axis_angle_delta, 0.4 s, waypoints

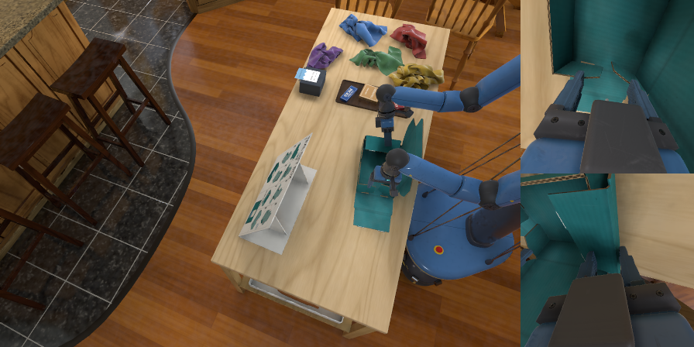R 488 -110 84, -28 35 -89, -1 -93 -36, 40. L 509 121 84, 1 -6 -100, -100 -4 -1, 75. Base. Camera 769 807 1296, 17 -47 -87, -97 -22 -7

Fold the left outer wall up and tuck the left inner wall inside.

right position: -1.8 0.6 -4.5; rotation: -0.84 0.53 0.13 16.3; gripper: 3.6
left position: -0.1 0.0 -0.9; rotation: 0.48 0.83 0.28 0.5; gripper: 7.6
base: 0.0 0.0 0.0
